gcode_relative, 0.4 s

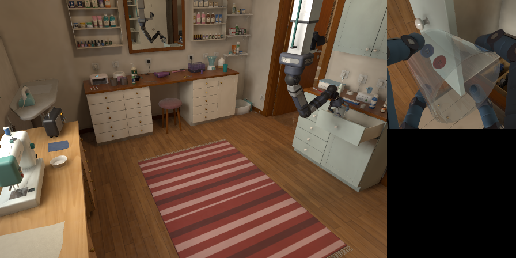R 470 -232 230, 53 -26 -81, 20 -89 42, 83, tips 0 -51 146, 47 -1 146, 0 47 146, -50 -1 146. Base. Camera -1655 -833 1036, 57 67 -47, 76 -64 0

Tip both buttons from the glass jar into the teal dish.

G91 G1 X0.0 Y0.0 Z0.0 A0.0 B0.0 C0.0 S68.1
M100 (base) -88.2 51.0 -3.2
